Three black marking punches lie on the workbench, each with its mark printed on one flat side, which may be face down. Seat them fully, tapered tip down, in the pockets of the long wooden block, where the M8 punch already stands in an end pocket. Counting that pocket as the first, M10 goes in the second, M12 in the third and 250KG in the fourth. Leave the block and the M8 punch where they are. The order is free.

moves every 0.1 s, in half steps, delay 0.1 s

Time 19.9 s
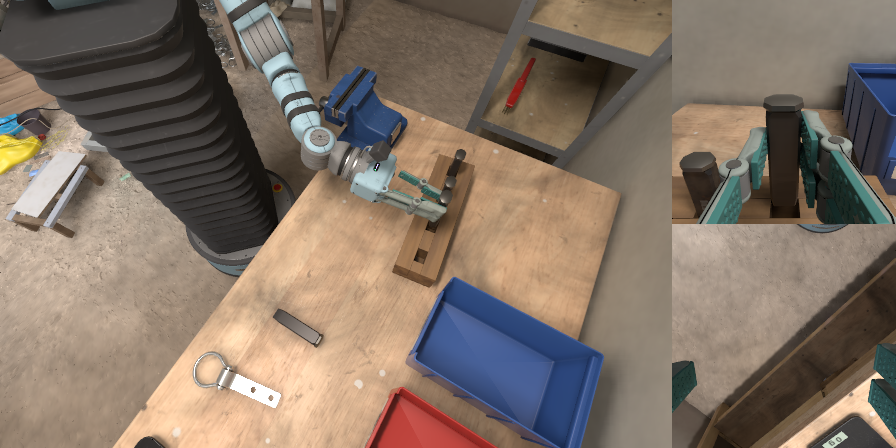C565 R359605276500600500597500525120e344566331 L537632322590518460459500409024e460608398

L500510500
L500516500500500497500
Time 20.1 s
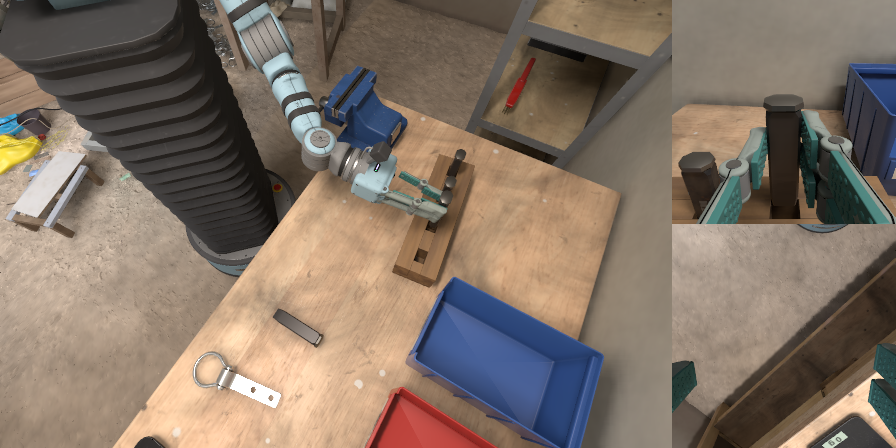C565 R359605276500600500597500525120e344566331 L537632322590517460459500409024e460608398

L499520498
L500522500499500498500
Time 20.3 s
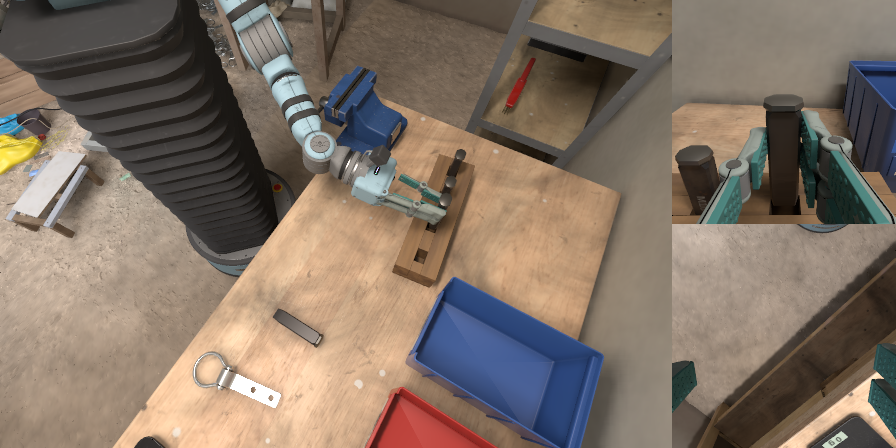C565 R359605276500600500597500525120e344566331 L537635322590516460459501409024e460607397

L498526501
L498528501
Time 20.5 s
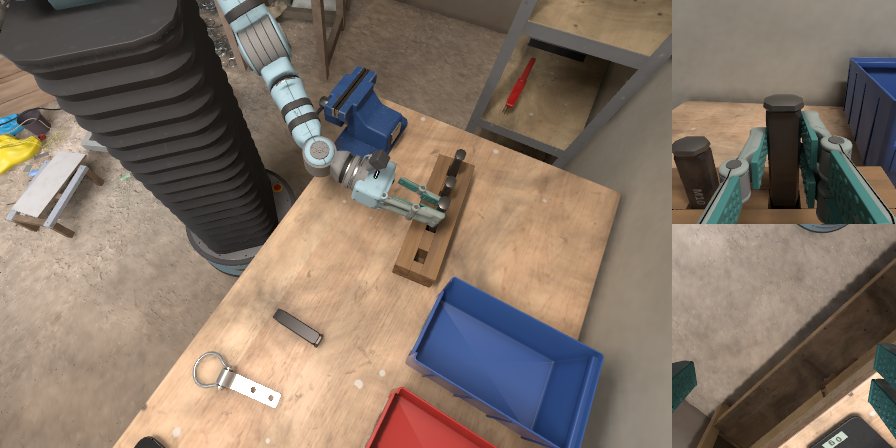C565 R359605276500600500597500525120e344566331 L538637322590515460459500409024e460607395

L498530501
L498530501
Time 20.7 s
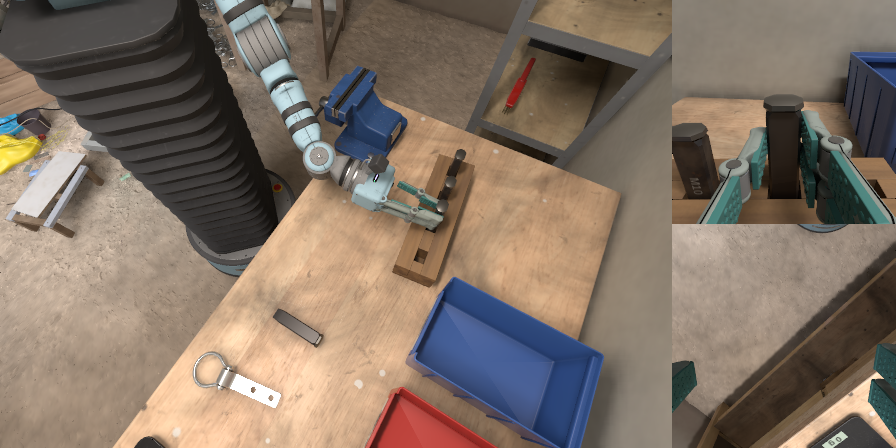C565 R359605276500600500597500525120e344566331 L537640322590515460459500409024e459606393

L498526501
L500520500501500502530
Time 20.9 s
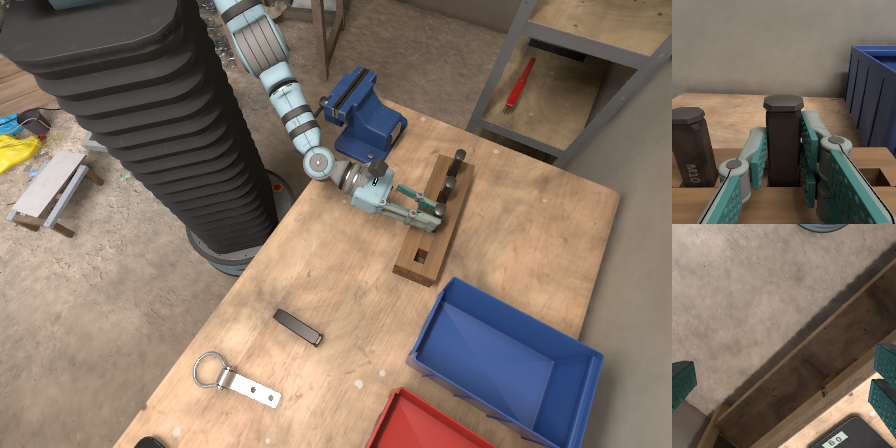C565 R359605276500600500597500525120e344566331 L537644322590515459459500409024e459604391

L500510500
hold
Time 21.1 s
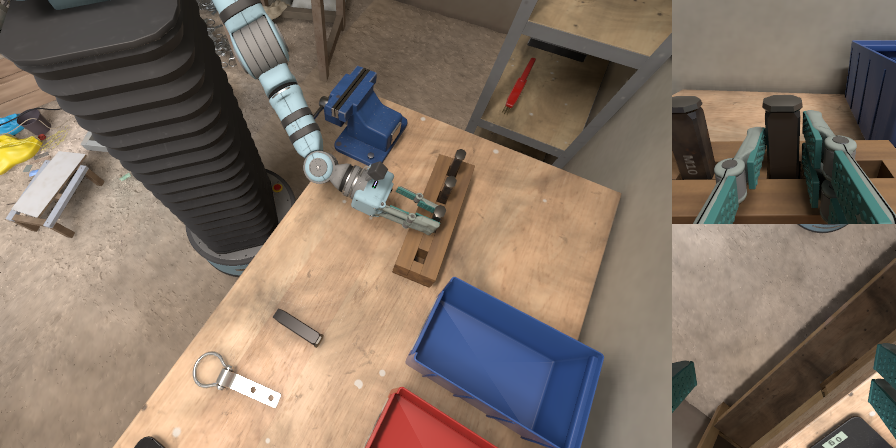C565 R359605276500600500597500525120e344566331 L537645322590515459459500409035e459602388

hold
L500500500
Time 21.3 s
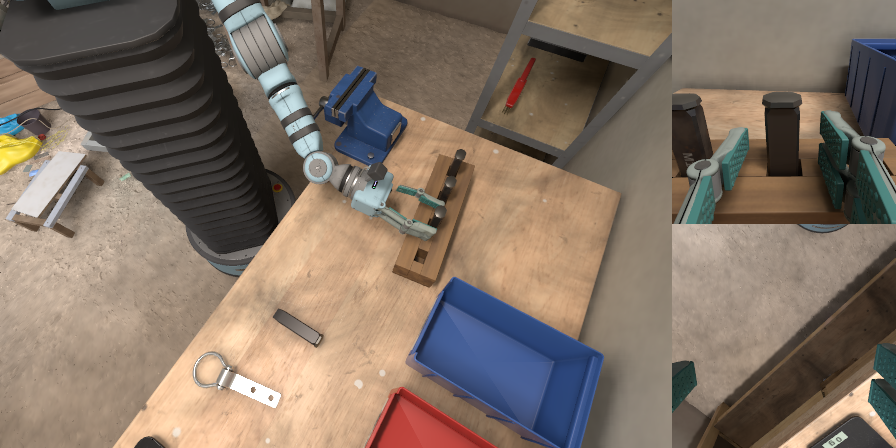C565 R358605276500600500597500525120e344566331 L537645322590516459459500409054e460602387

hold
hold
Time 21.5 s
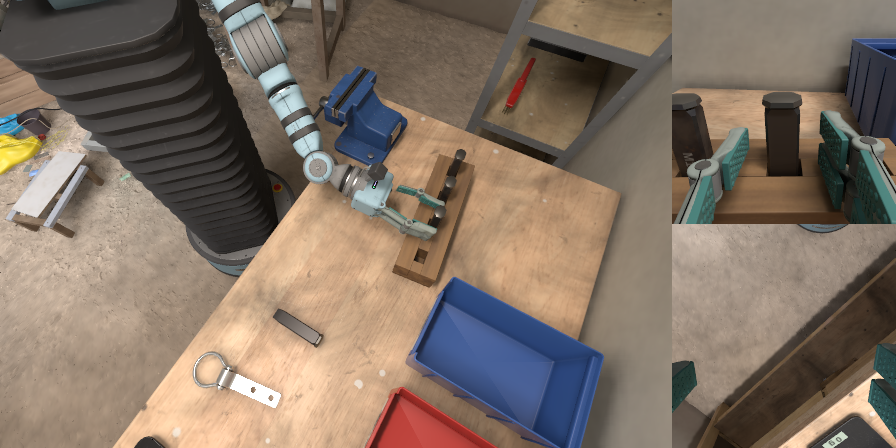C565 R358605276500600500597500525120e344566331 L537645322590516460459500409054e460602387

hold
hold
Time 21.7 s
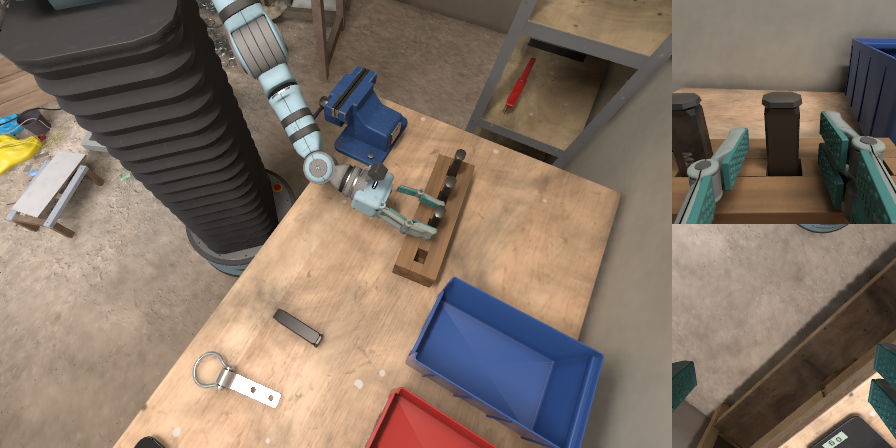C565 R359605276500600500597500525120e344566331 L537645322590516460459500409054e460602387

L490492503500498500500
L474484503
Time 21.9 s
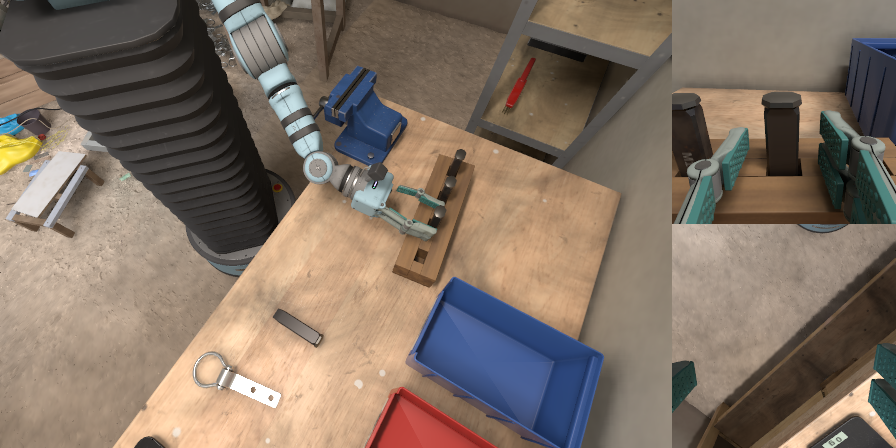C565 R359605276500600500597500525120e344566331 L537645322590516460459500409054e460602387

L447466491497494502500
L423448476495490504500
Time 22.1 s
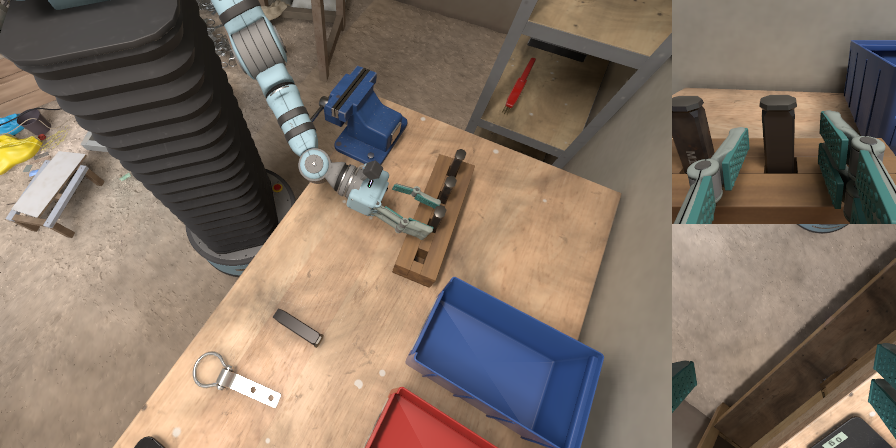C565 R359605276500600500597500525120e344566331 L534643322590517461460500408054e458605391

L412440462497486505500
L413444451499484508500
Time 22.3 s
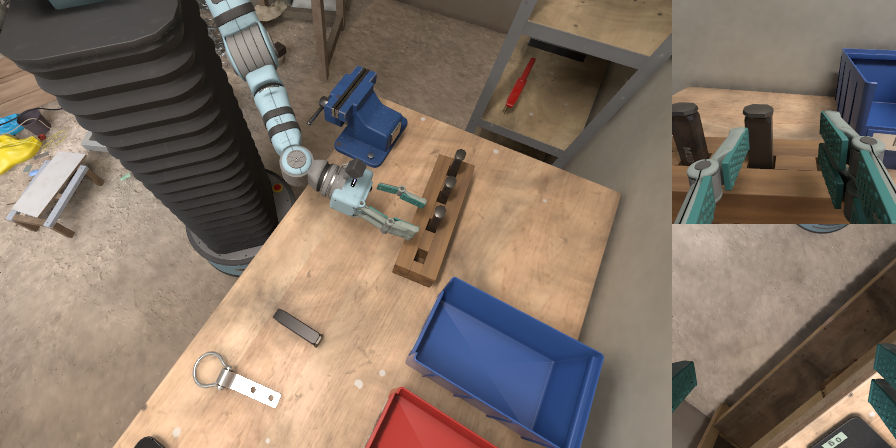C565 R359605276500600500597500525120e344566331 L525638319592518464464498407054e453609393

L410448441502484516500
L408456437504488522500
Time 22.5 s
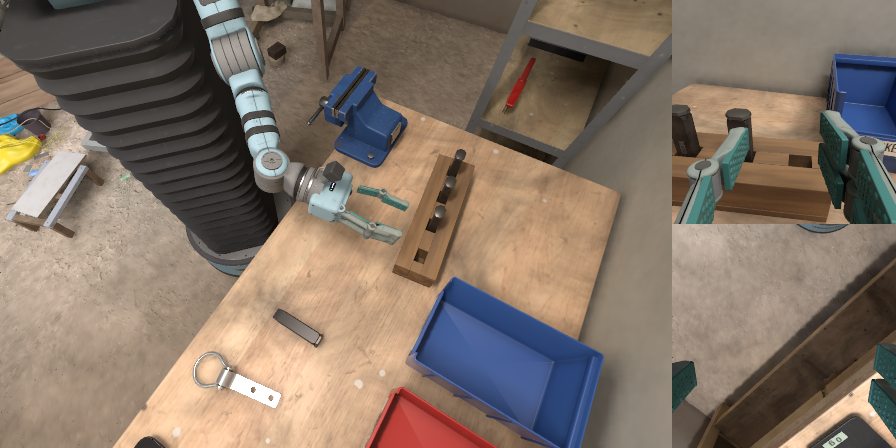C565 R358605276500600500597500525120e344566331 L516632314593522470470496405054e447608389

L405462437507492525500
L405468440509498528500
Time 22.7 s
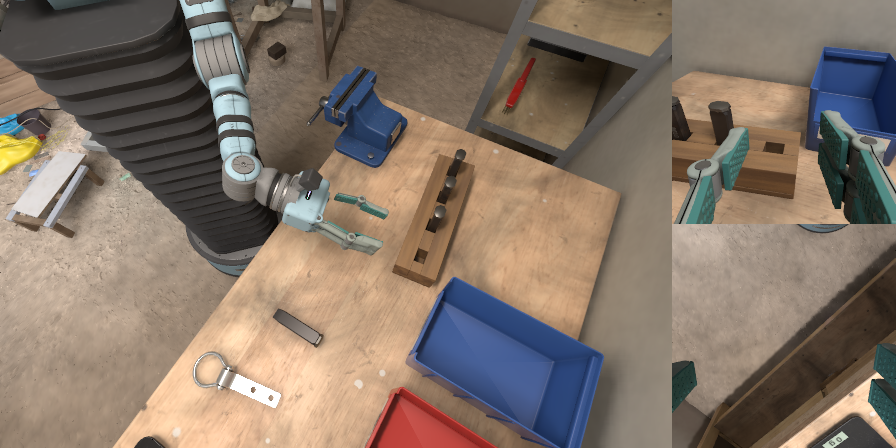C565 R358605276500600500597500525120e344566331 L507628307591531474474496404054e441605383

L402470442512504531500
L400472444513508533500
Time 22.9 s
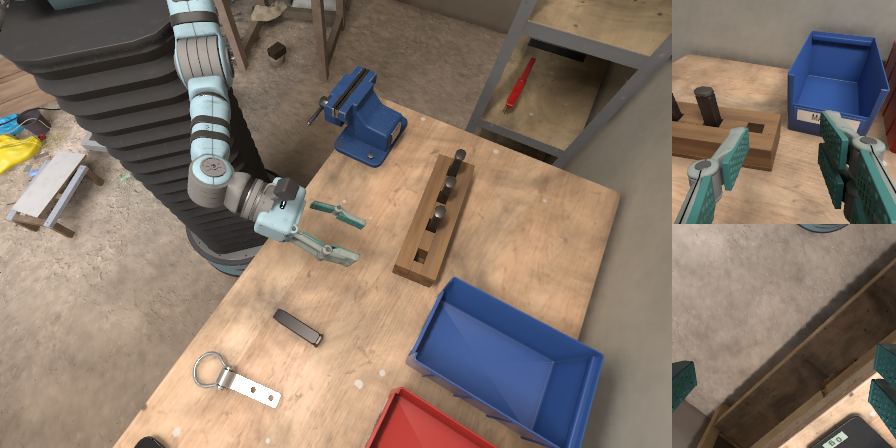C565 R359605276500600500597500525120e344566331 L497624301588541475474497403054e436601376

L397472443515514532500
L396474445515520532500
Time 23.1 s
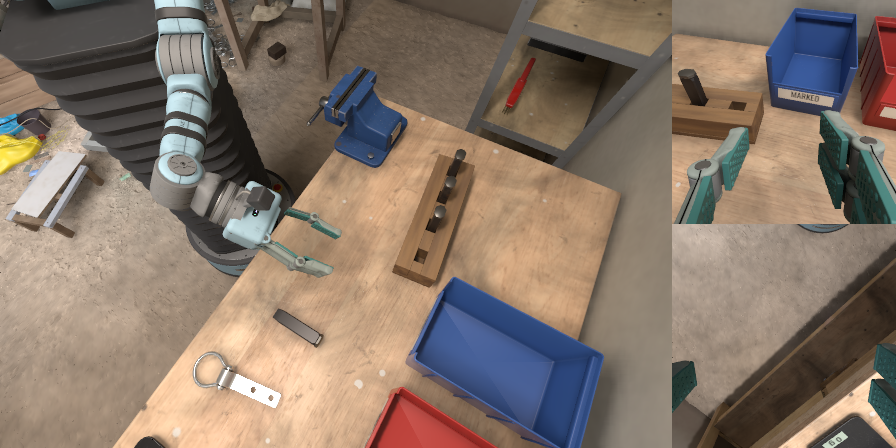C565 R358605276500600500597500525120e344566331 L486622295582552475471499404054e432596371

L394474449515524532500
L396474452515526532500
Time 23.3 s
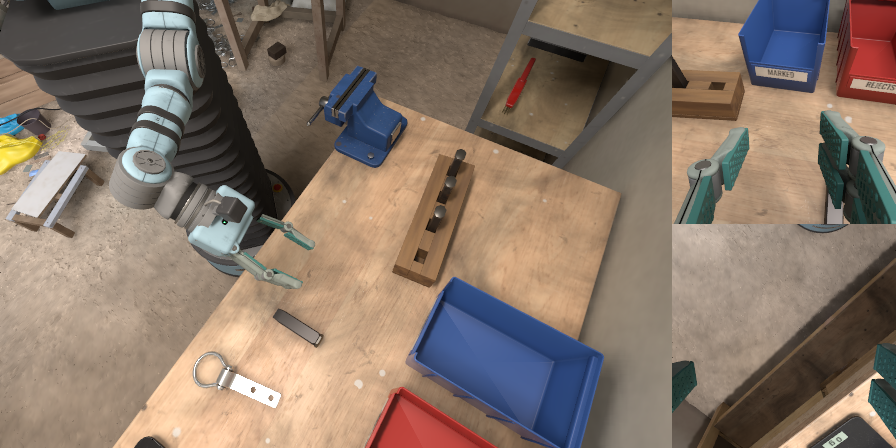C565 R358605276500600500597500525120e344566331 L476619290574561472464500407054e429591367

L414478458511526527500
L440488468508522519500
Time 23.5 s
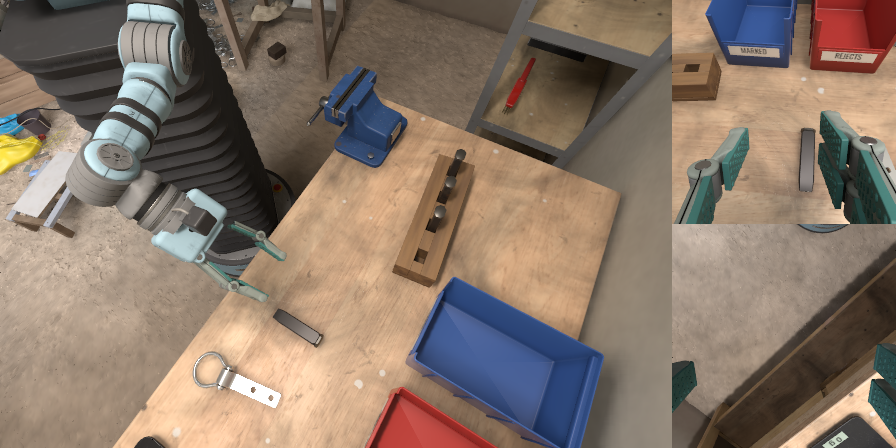C565 R358605276500600500597500525120e344566331 L465616285564570469456501410054e426586363

L469496483504512512500
hold
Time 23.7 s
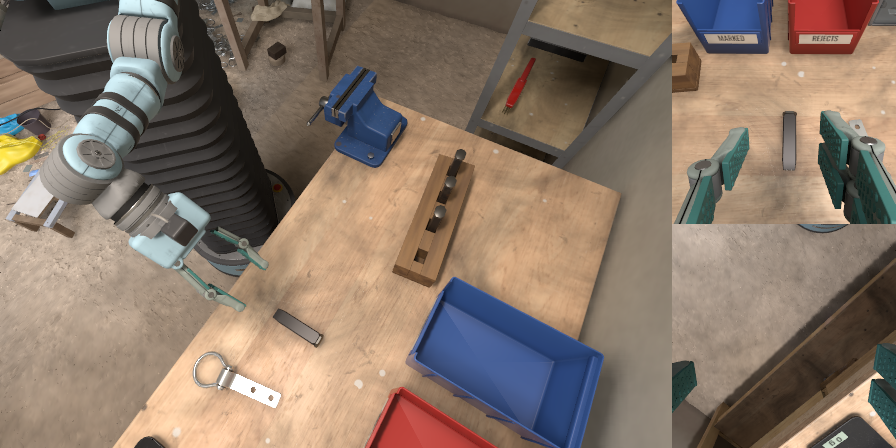C565 R358605276500600500597500525120e344566331 L460615282558574467450501414054e425582361

L499500498
hold
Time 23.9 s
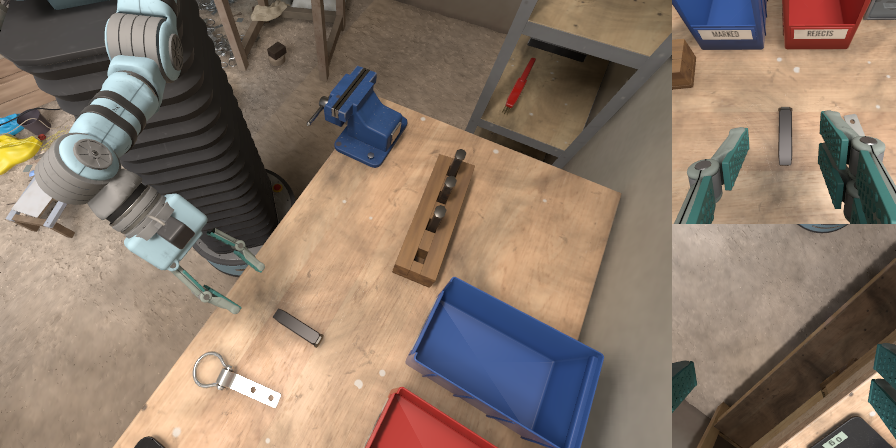C565 R358605276500600500597500525120e344566331 L459615282557575467449500414054e425581361

hold
hold
R500506500e500508500 L500506500e500508500
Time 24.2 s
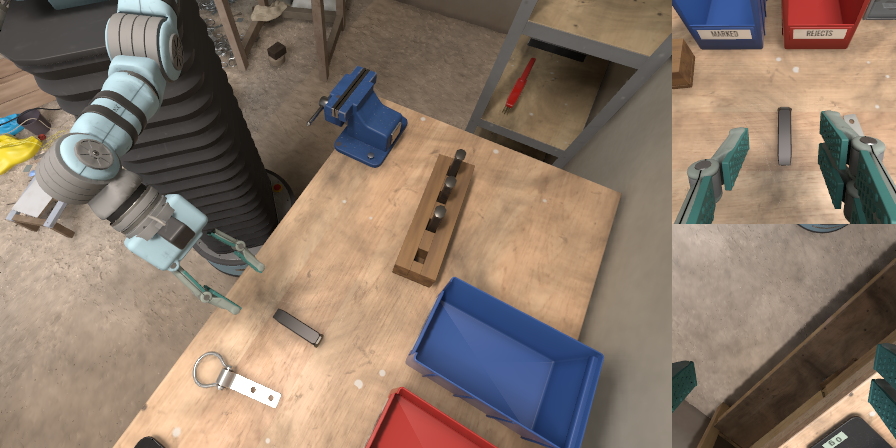C565 R359605276500600500597500525120e344566331 L459615282557575467449500414054e425581361

R500518500e500520500 L500518500e500520500
R501534502e500534500 L501534502e500536500
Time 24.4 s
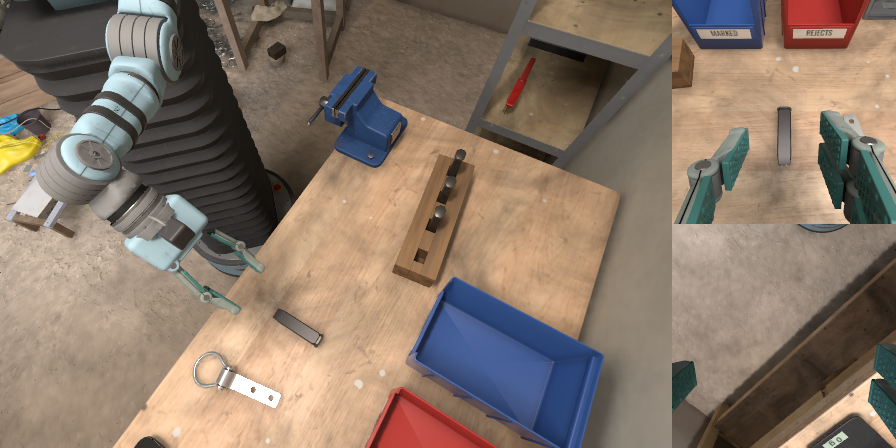C565 R358606276500600500597500525120e344566331 L459616282557575466449500414054e425581361

R500544500e500544500 L500544500e498544501
R500554500e498552501 L500554500e501548502
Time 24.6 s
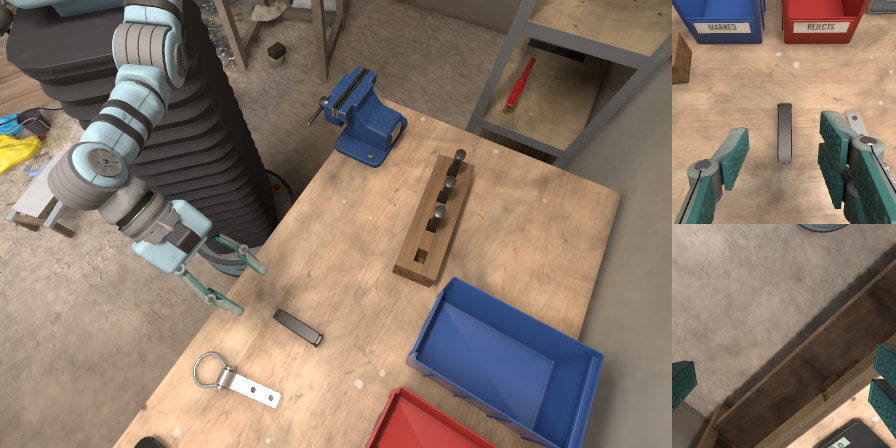C565 R359610276500600500597500525120e344570331 L459621282557575466449500414054e425585361

R500552500e498550501 L500552500e500548500
R500550500e500548500 L500550500e500548500
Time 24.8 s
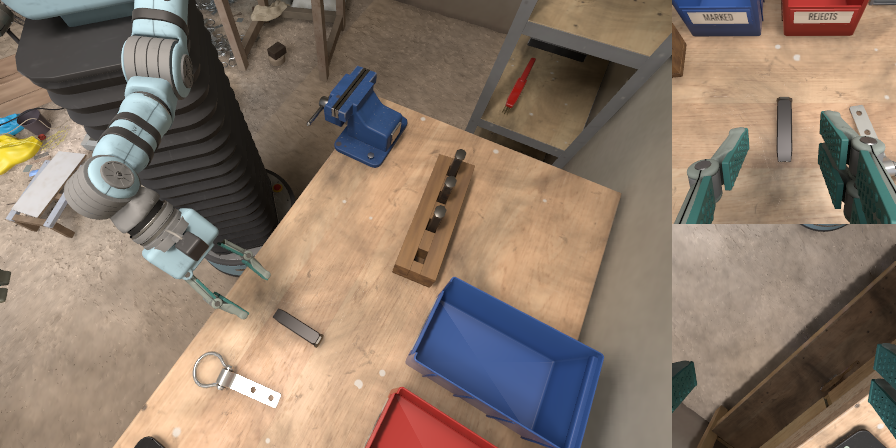C565 R358616276500600500597500525120e344575331 L459627282557575467449500414054e425590361

R500546500e500548500 L500546500e500548500
R498544501e500548500 L500544500e500548500
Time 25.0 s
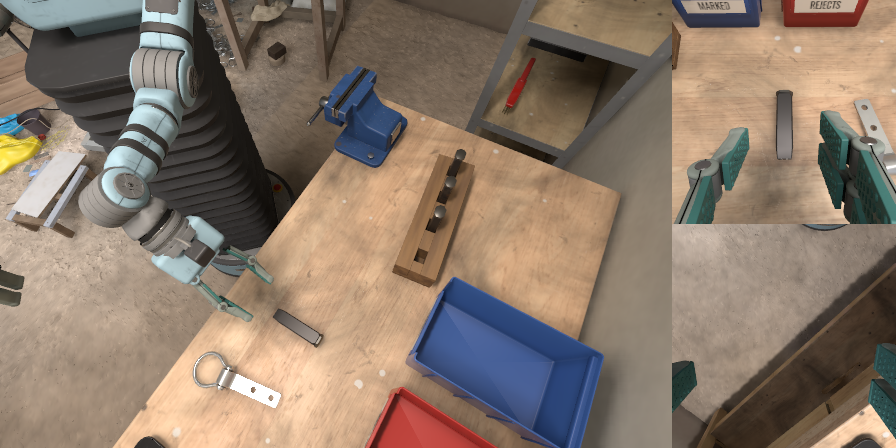C565 R358621276500600500597500525120e344580331 L459632282557575467449500414054e425595361

R500546503e500548500 L500544500e500548500
R500544500e500546500 L500544500e500546500
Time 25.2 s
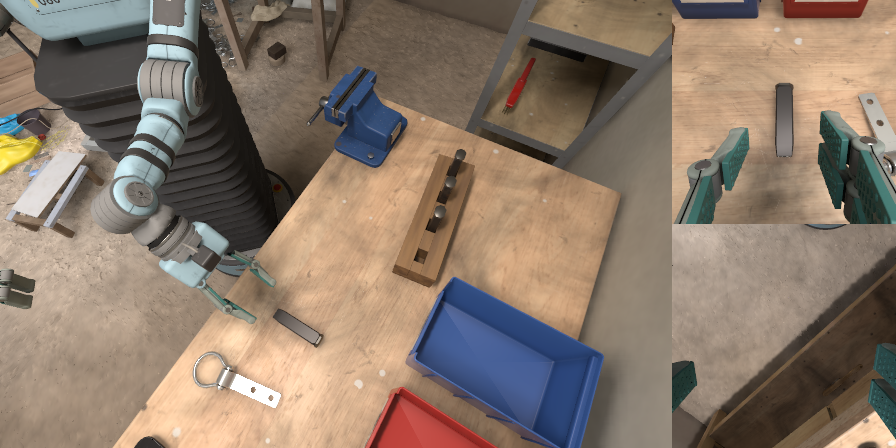C565 R358626276500600500597500525120e344586331 L459637282557575466449500414054e425600361

R500544500e500544500 L500544500e500546500
R500546500e500546500 L498546501e498548501
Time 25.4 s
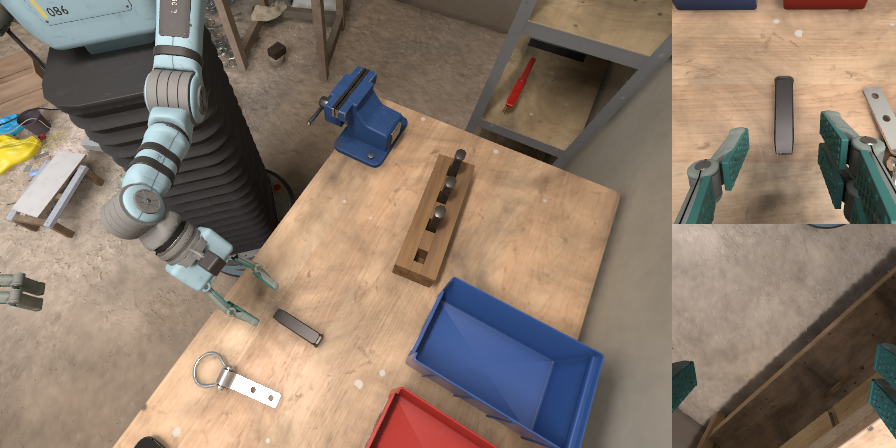C565 R358631276500600500597500525120e344590331 L459642282557575466449500414054e425605361

R501544502e500546500 L500544500e500548500
R501534502e502540499 L500534500e500544500
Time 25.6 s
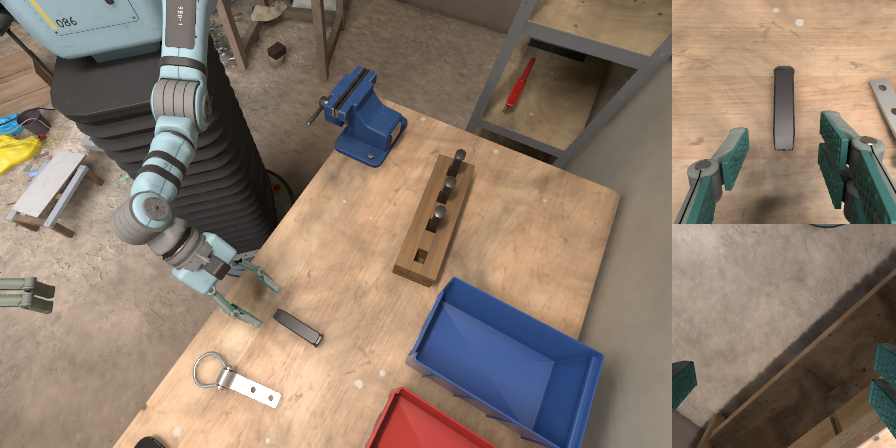C565 R358636276500600500597500525120e344595331 L459646282557575466449500414054e425610361

R500522500e502528499 L501522502e500532500
hold
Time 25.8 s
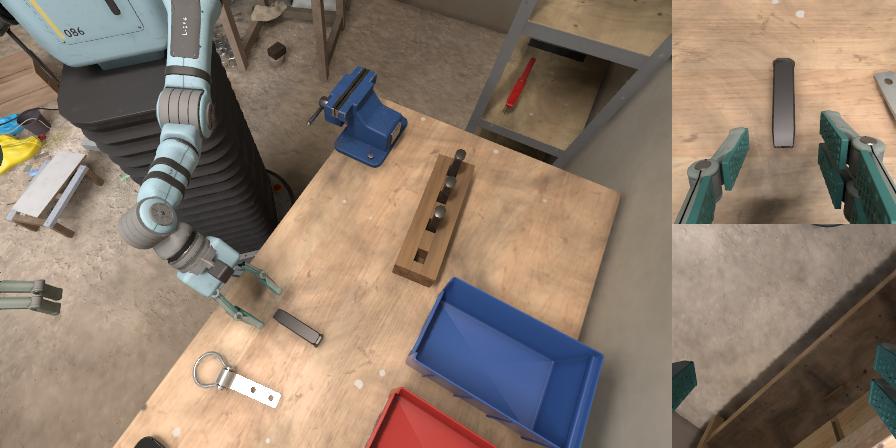C565 R359639276500600500597500525120e344600331 L459650282557575466449500414054e425614361

hold
hold
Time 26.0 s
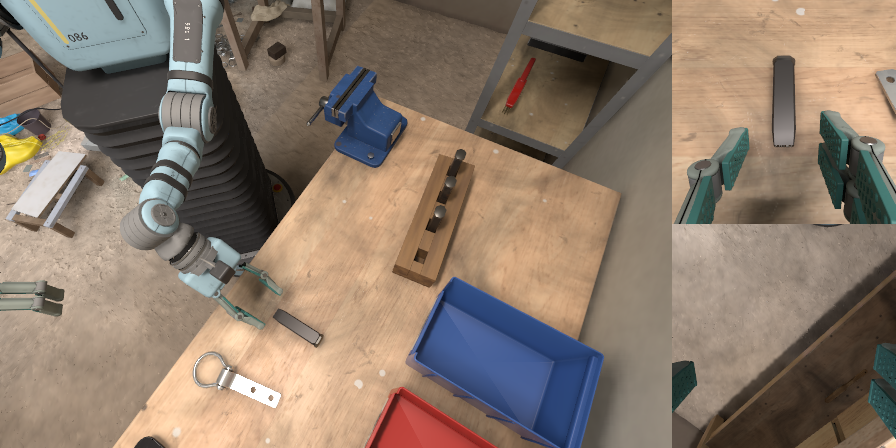C565 R359640276500600500597500525120e344601331 L459650282557575466449500414054e425616361

hold
hold
L511518494
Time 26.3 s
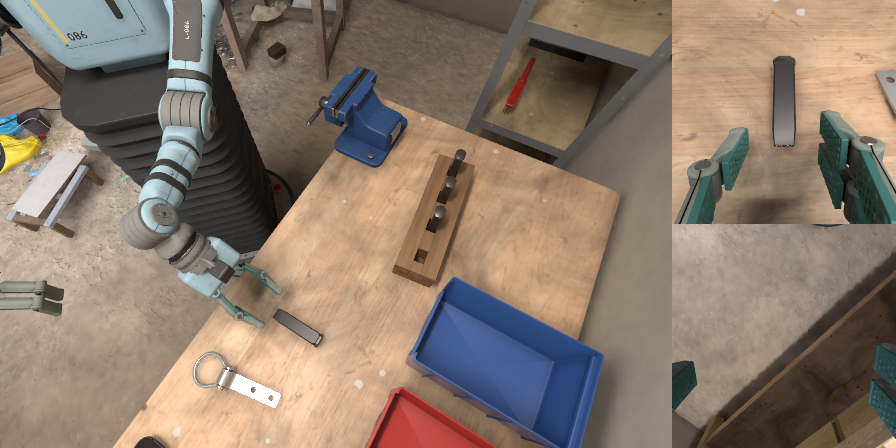C565 R358640276500600500597500525120e344601331 L459650282557575466449500414054e425616361

L523534487500502500490
L529540482
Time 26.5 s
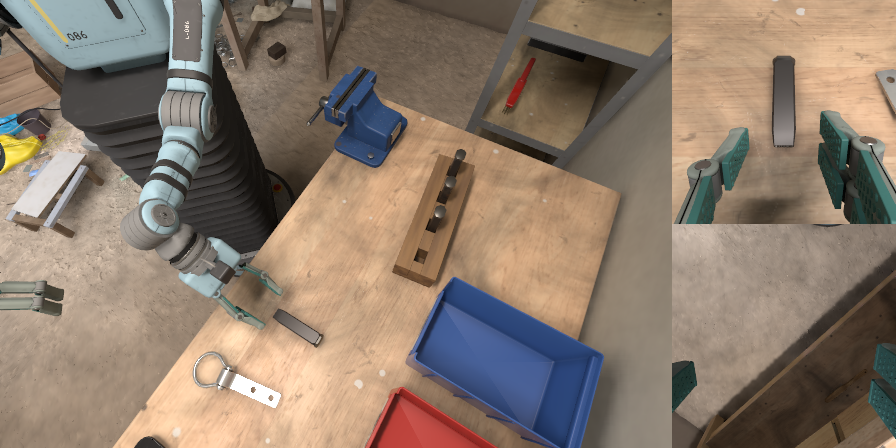C565 R358640276500600500597500525120e344601331 L460651282557575467449500414054e425616361

L529538482500502500481
L521528488
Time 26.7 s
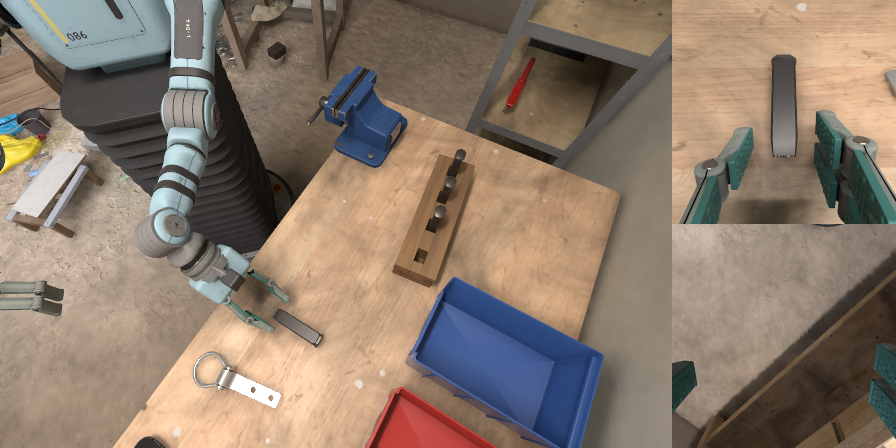C565 R358640276500600500597500525120e344601331 L463655280557575466449501414043e428613359

L512518493
L505508496498500501500
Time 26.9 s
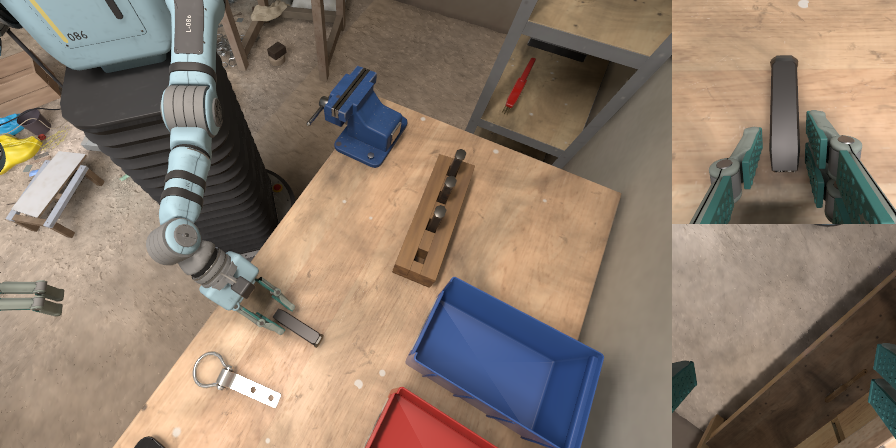C565 R359640275500600500597500525120e344601331 L466659278557575467448501414033e430609357

hold
hold
